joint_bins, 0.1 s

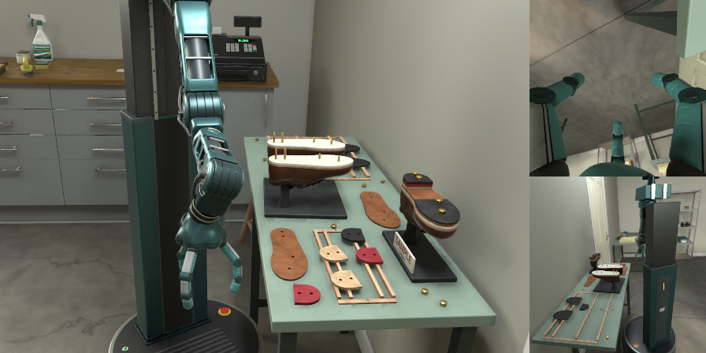R joints 19 37 49 -19 -109 -28, 522 -195 66, 20 -9 -97, 97 15 19, 109, tips 0 -63 153, 54 31 152, -54 31 153. Torso joints 774. Base. Camera 1266 -563 657, -76 52 -39, 55 83 3

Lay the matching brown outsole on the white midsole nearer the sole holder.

126 126 132 125 128 123 189 128 128 128 128 128 128 128 128 128 128 128 128 128
